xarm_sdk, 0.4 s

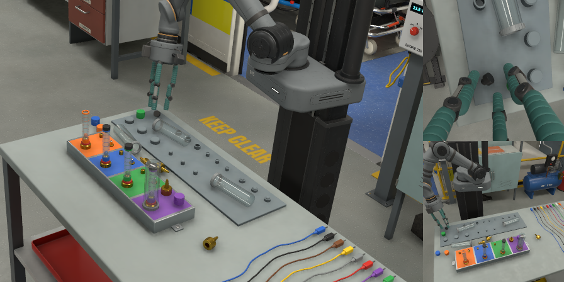R 412 -159 52, 22 24 -94, 66 67 33, 45. Base. Camera 1232 1496 990, -46 -74 -50, -87 48 9
arm.set_servo_cartesian([412.1, -158.8, 52.1, 160.7, -0.6, 135.7])
arm.set_gripper_position(297)
base.move(0.0, 0.0, 0.0)

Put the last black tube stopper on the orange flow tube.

arm.set_servo_cartesian([416.9, -153.3, 29.2, 160.5, -0.4, 130.7])
base.move(0.0, 0.1, 0.0)
